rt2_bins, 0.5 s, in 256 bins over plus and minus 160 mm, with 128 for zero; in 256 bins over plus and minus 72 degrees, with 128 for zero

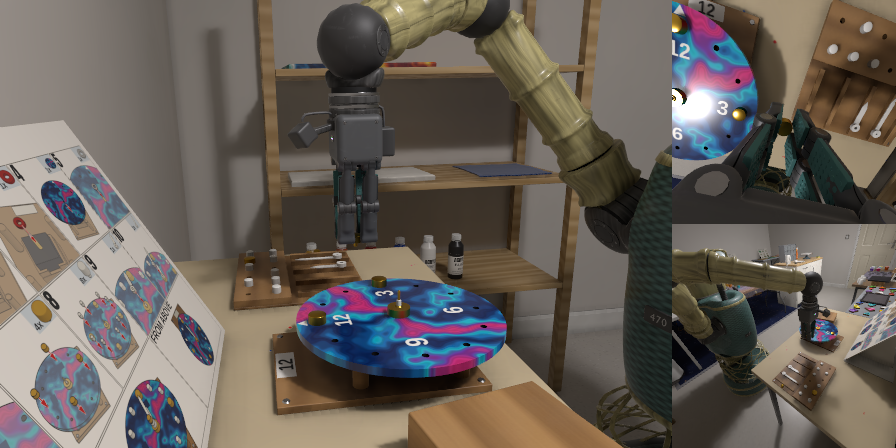R 713 -14 115, 0 -1 -100, -9 -100 1, 15. Camera 889 598 284, -23 -94 -25, -97 24 -2

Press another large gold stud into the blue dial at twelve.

0 82 207 127 128 128 128 231
